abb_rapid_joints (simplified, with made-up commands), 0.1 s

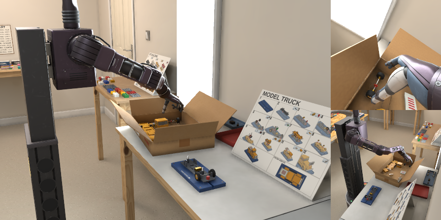R joints 64 -11 -92 53 29 -59 92, 564 183 78, 3 21 -98, 99 -11 0, 81, tips 12 -9 104, 20 87 105, 5 87 105, -8 34 56, -18 32 50. Torso joints 742. Base. Camera -168 -1348 575, 40 87 -28, 91 -42 -1
MoveAbsJ [63.6,-10.8,-92.4,52.5,29.5,-59.4,91.6], v10, fine, tool0;
g_MoveTo 80.6;
Set_thumb [12.3,-8.5,103.8];
Set_index [20.0,86.6,105.2];
Set_middle [5.2,87.4,105.5];
Set_ring [-8.2,33.8,55.7];
Set_little [-18.3,32.5,49.6];
Set_torso [742.3];
Set_base [0.0,0.0,0.0];

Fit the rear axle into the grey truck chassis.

MoveAbsJ [63.4,-11.0,-92.5,52.1,29.4,-59.1,91.5], v20, fine, tool0;
Set_thumb [12.3,-8.7,104.1];
Set_index [20.1,87.8,105.1];
Set_middle [5.2,87.5,105.5];
Set_ring [-8.2,33.8,55.8];
Set_little [-18.1,32.7,49.2];
